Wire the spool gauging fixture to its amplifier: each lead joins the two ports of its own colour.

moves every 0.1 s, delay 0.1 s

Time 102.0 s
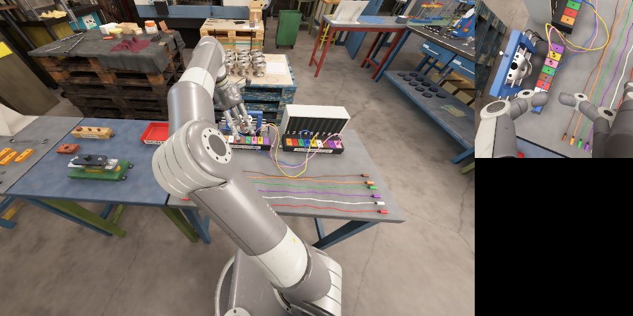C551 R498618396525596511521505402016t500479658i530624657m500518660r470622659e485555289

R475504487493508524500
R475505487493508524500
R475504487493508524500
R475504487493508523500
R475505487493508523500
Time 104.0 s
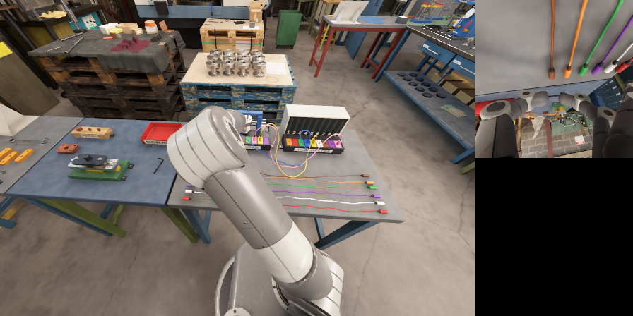C551 R450659371434575493491482402016t500479658i530624657m500518660r470622659e488554293

hold
R500504500
R500508499
R499511499
R499512499
R500514499500500499500
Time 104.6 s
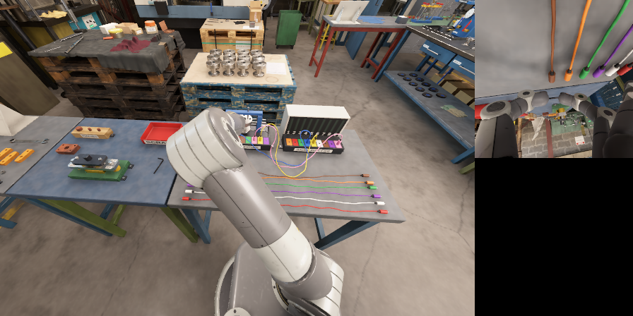C551 R450662371434575492491482402016t500479658i530624657m500518660r470622659e487556294

R500515499
R500514500
R500512500
R500509501
R501507501
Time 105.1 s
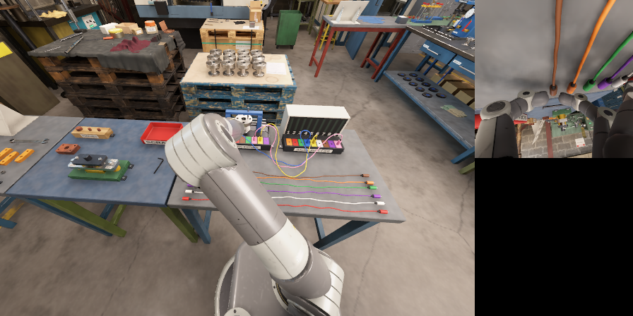C551 R449670371435576492491482402016t500479658i530624657m500518660r470622659e485560297

R501505501
R500503500
R500502500
Rt500500501
hold
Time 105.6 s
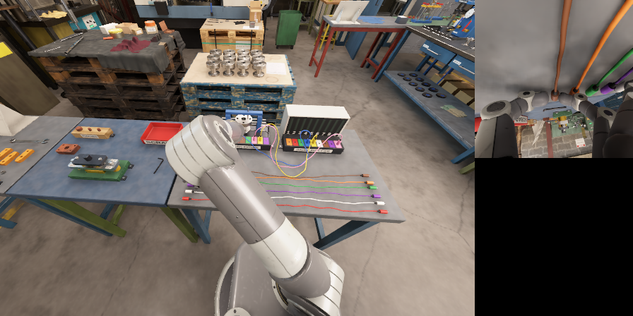C551 R450671372435576493491483402015t500480657i530624657m500518660r470622659e484560298

hold
Rt500504501m500494500r500503498
hold
Rt500504501m500494500
Rt500499500m500499499
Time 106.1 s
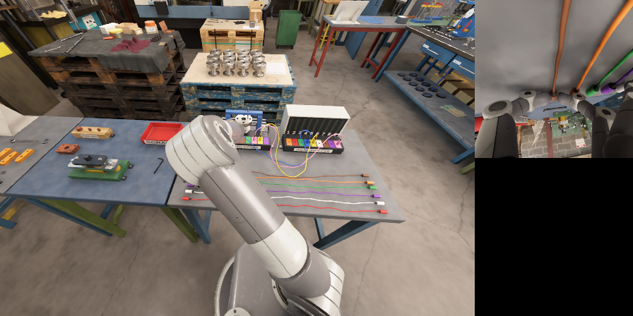C551 R450671372435576493491483402008t500483658i530624657m500514661r470624658e484560298

Rt500505497i500497502m500488493r500498502
Rt500514491i500493506m500475483r500493506
Rt500521485i500492506m500465472
Ri500492506r500492506
Rt500523485i500492506m500464472r500492506
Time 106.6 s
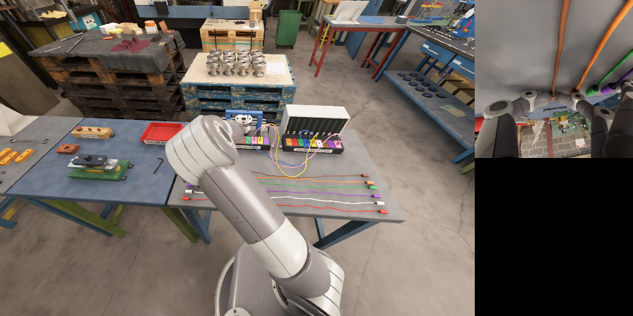C551 R450671372435576493491483402007t500483657i530617663m500514660r470618662e484560298

R500500499i500492505m500464471r500492506
R500497499i500492505m500463471r500492505
R501492499t500524484i500492505m500463470r500492505
R503487499t500522485i500492505m500465473r500492505
R506483499t500519488i500492505m500469478r500492505
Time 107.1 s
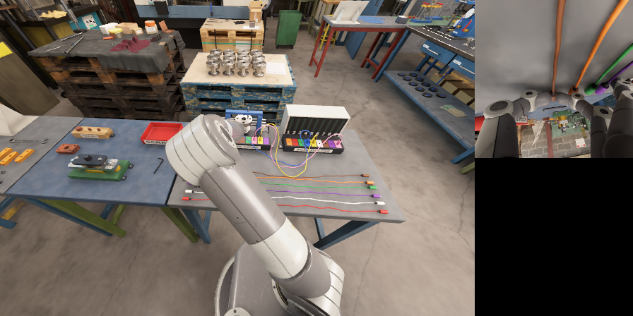C551 R450669371435576492491482402007t500483658i530606670m500513661r470606671e486558296

R507480500t500516490i500492504m500473482r500491504
R507481500t500513492i500491504m500478486r500492504
R507484499t500512493i500491504m500479487
R506489499r500495502
R503494500i500498501r500498501
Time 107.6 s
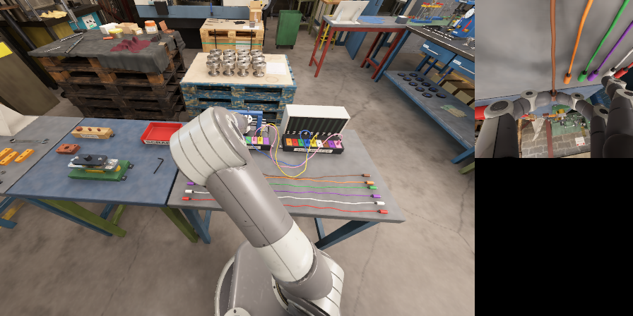C551 R454660371435576493491483402007t500483659i530594676m500513662r470595676e490553293

R501498501
hold
Ri500502500r500501499
hold
R501498500500500499500
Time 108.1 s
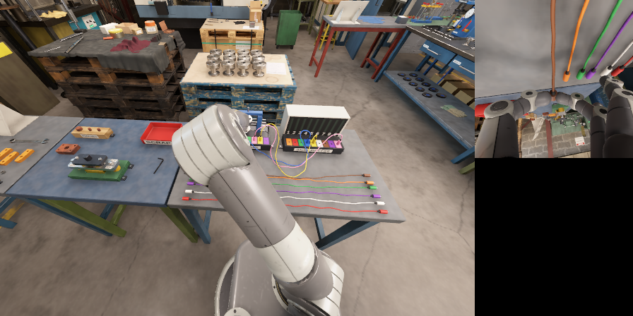C551 R454659371435576492491482402007t500483659i530595677m500513662r470594677e490553293

R503492501501499497500e498498494
R506485503502498494500
R510477505503496490500
R514467508504495486500
R518458510505494482500t500515491i500500499m500476484
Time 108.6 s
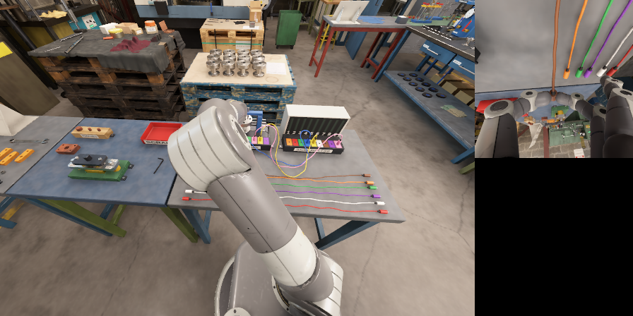C551 R459649373447585493494488401007t500483659i530595677m500513662r470594676e491550288

R520454512505493480500t500517489m500473481
R522454514506492478500t500519487m500469477
R523459516506492477500t500521485m500467474
R523466518506492477500t500523483m500464470
R523474520505492477500t500524483m500463469
